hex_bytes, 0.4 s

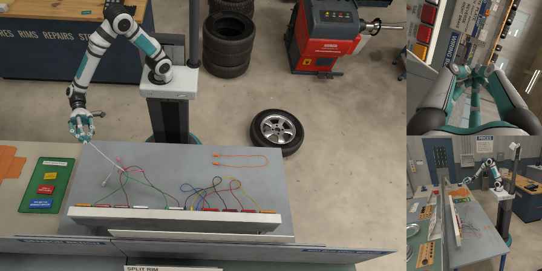R -485 1031 641, 33 13 -93, -52 -80 -29, 5, tips 0 -16 146, 5 -7 142, 6 3 141, -2 8 143, -12 5 143. Base. Camera 2393, 3 84 54, 100 -4 0

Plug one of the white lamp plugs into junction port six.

A82BA271D54A781829E37800800800800800800800800800800800800800800800800800800
